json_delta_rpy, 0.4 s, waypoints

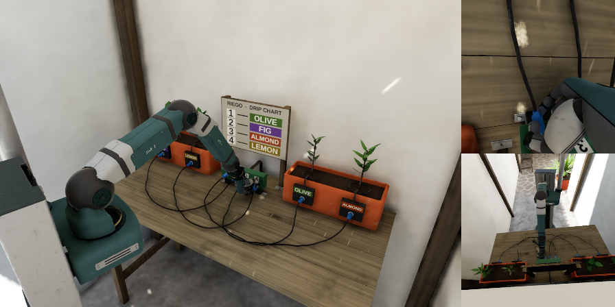R 756 88 50, 88 -24 -40, -26 47 -84, 3, tips 19 33 107, 19 56 109, 7 46 62. Base. Camera -103 -739 847, 58 67 -46, 75 -66 -1

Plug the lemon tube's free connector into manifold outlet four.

{"arm": {"position": {"x": 0.3, "y": 5.3, "z": 4.1}, "rotation": {"roll": -1.6, "pitch": -2.7, "yaw": 3.2}, "grip": 0.00, "thumb": {"thumb_x": -0.2, "thumb_y": 13.5, "thumb_z": -7.3}, "index": {"index_x": 2.9, "index_y": -16.4, "index_z": -10.3}, "middle": {"middle_x": 0.0, "middle_y": 0.0, "middle_z": 0.1}}, "base": {"forward": 0.2, "left": 0.0, "turn_left": 0.0}}
